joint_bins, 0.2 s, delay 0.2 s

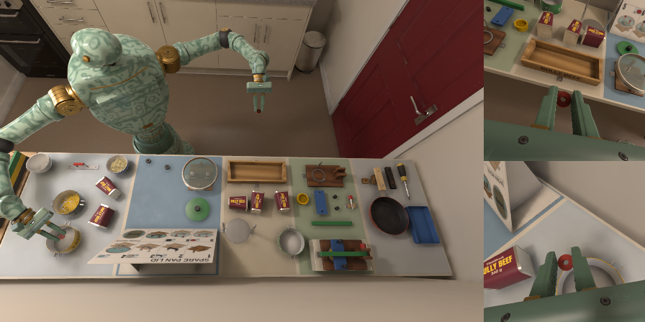R joints 2 80 9 91 -91 55 -48, 532 -518 126, 70 30 -65, 40 -92 1, 21. L joints 85 92 -63 97 -85 69 -46, 512 475 257, 66 -38 -65, -50 -87 0, 20. Torso joints 296. Base. Camera 1009 -11 1139, -32 27 -91, 56 83 5

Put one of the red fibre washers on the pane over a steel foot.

159 119 100 147 107 133 143 37 128 128 128 128 128 127 128 37 129 128 128 128
